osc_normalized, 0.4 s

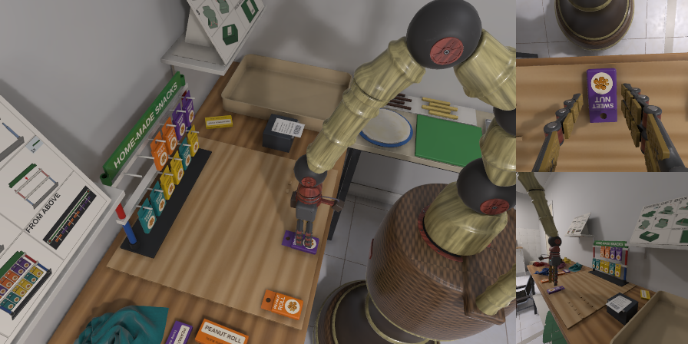R 405 34 865, -8 0 -100, 2 100 0, 59. Base. Camera 401 652 1832, 16 -63 -76, -96 -28 2

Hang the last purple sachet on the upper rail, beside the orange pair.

[-0.024, 0.000, -0.197, 0.005, 0.002, 0.000, 0.10, 0.000, 0.000, 0.000]
